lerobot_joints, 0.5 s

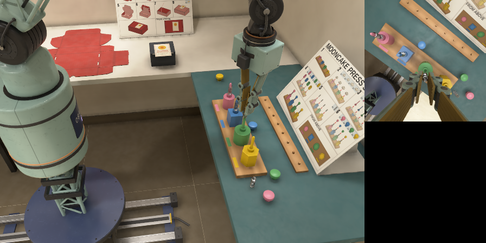R joints 16 37 109 0 35 -45, 732 -196 979, 0 0 -100, 49 -87 0, 14. Torso joints 155. Base. Camera 417 -946 1627, 10 73 -67, 99 -14 0
{"j1.pos": 15.6, "j2.pos": 36.6, "j3.pos": 108.5, "j4.pos": 0.0, "j5.pos": 35.0, "j6.pos": -45.1, "grip.pos": 8, "t1.pos": 155.3, "forward.pos": 0.0, "left.pos": 0.0, "turn_left.pos": 0.0}

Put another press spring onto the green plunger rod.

{"j1.pos": 15.6, "j2.pos": 39.4, "j3.pos": 109.6, "j4.pos": 0.0, "j5.pos": 30.9, "j6.pos": -45.1, "grip.pos": 5, "t1.pos": 155.4, "forward.pos": -0.2, "left.pos": 0.0, "turn_left.pos": 0.0}
